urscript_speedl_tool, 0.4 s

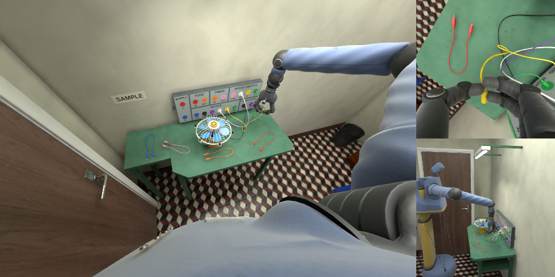R 378 676 749, 1 100 3, -79 -1 61, 0, tips 0 -13 158, 15 3 159, -15 12 160. Base. Head -12 53. Camera 856, 0 80 60, 100 1 0

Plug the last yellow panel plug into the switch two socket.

speedl(in_tool([-0.120, 0.171, -0.094, -0.03, 0.01, -1.40]), a=5)
rq_move(255)
set_thumb([0.000, 0.000, 0.000])
set_index([0.000, 0.000, 0.000])
set_middle([0.000, 0.000, 0.000])
set_base([0.000, 0.000, 0.000])
set_head([0.00, 0.00])
